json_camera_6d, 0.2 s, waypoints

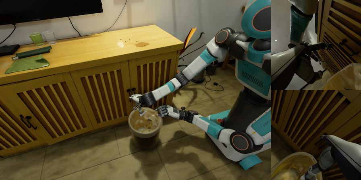R 9 122 995, -1 68 73, -49 -64 59, 93, tips 13 -7 124, 26 135 98, 4 144 103, -17 137 98, -37 118 85. L 160 158 967, -84 33 44, 53 70 48, 12, tips 15 -23 122, 21 -71 123, 6 -29 83, -8 -26 77, -19 -29 75. Camera 1120, -6 -77 -64
{"right": {"position": [0.009, 0.122, 0.995], "rotation": [-0.873, 0.350, -0.338, -0.487, -0.641, 0.593], "gripper": 0.093, "thumb": [0.013, -0.007, 0.124], "index": [0.026, 0.135, 0.098], "middle": [0.004, 0.144, 0.103], "ring": [-0.017, 0.137, 0.098], "little": [-0.037, 0.118, 0.085]}, "left": {"position": [0.160, 0.158, 0.967], "rotation": [0.145, -0.635, 0.759, 0.530, 0.697, 0.482], "gripper": 0.012, "thumb": [0.015, -0.023, 0.122], "index": [0.021, -0.071, 0.123], "middle": [0.006, -0.029, 0.083], "ring": [-0.008, -0.026, 0.077], "little": [-0.019, -0.029, 0.075]}}

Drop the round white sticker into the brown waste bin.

{"right": {"position": [0.010, 0.121, 0.996], "rotation": [-0.872, 0.353, -0.339, -0.489, -0.641, 0.592], "gripper": 0.093, "thumb": [0.013, -0.007, 0.124], "index": [0.026, 0.135, 0.098], "middle": [0.004, 0.143, 0.104], "ring": [-0.017, 0.137, 0.098], "little": [-0.037, 0.118, 0.084]}, "left": {"position": [0.133, 0.147, 0.975], "rotation": [0.093, -0.639, 0.764, 0.497, 0.695, 0.520], "gripper": 0.012, "thumb": [0.015, -0.023, 0.122], "index": [0.021, -0.071, 0.123], "middle": [0.006, -0.029, 0.084], "ring": [-0.008, -0.026, 0.078], "little": [-0.016, -0.029, 0.074]}}
